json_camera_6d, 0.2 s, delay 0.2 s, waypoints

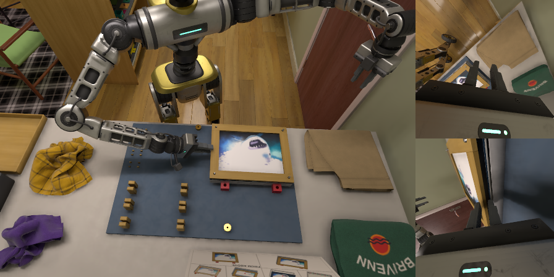R 4 41 976, 88 12 45, -44 51 73, 16. L 508 -191 812, 0 52 86, 55 71 -43, 26. Base. Camera 1726, 0 -52 -86
{"right": {"position": [0.004, 0.041, 0.976], "rotation": [0.146, 0.850, -0.506, -0.445, 0.513, 0.734], "gripper": 0.016}, "left": {"position": [0.508, -0.191, 0.812], "rotation": [0.833, -0.475, 0.284, 0.554, 0.712, -0.431], "gripper": 0.026}, "base": [0.000, 0.000, 0.000]}

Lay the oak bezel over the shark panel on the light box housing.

{"right": {"position": [-0.002, 0.043, 0.976], "rotation": [0.148, 0.850, -0.505, -0.445, 0.513, 0.734], "gripper": 0.016}, "left": {"position": [0.508, -0.191, 0.813], "rotation": [0.832, -0.476, 0.284, 0.554, 0.712, -0.431], "gripper": 0.026}, "base": [0.000, 0.000, 0.000]}
